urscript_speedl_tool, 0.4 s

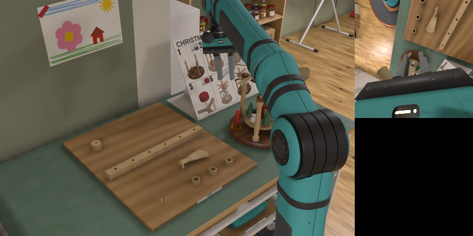R 144 569 1103, 14 97 -21, -93 20 32, 26. Camera 848, 0 55 84, 100 0 0

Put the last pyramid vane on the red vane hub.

speedl(in_tool([0.100, 0.144, 0.161, 0.18, 0.18, 0.49]), a=5)
rq_move(195)
